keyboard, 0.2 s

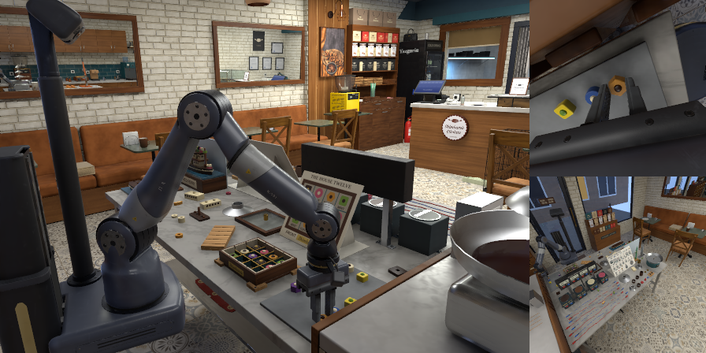R 116 526 736, 0 100 0, -88 0 -47, 25. Base. Camera 561, -1 26 97, 100 3 0

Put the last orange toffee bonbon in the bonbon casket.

> r10 w1 x1
